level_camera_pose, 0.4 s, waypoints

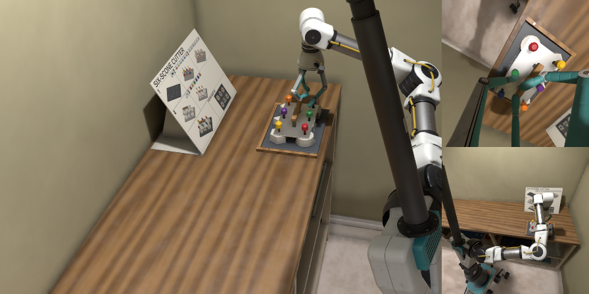R 228 962 1525, 0 100 0, -97 0 26, 8, tips 0 1 199, 14 8 146, -13 8 146. Base. Camera 1074, -4 59 81, 100 7 0
R557741631500600500403500526008t500500500i500500500m500500500 B500500500

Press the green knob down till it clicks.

R557745631500600500403500526008t500499500i500500499m500500499
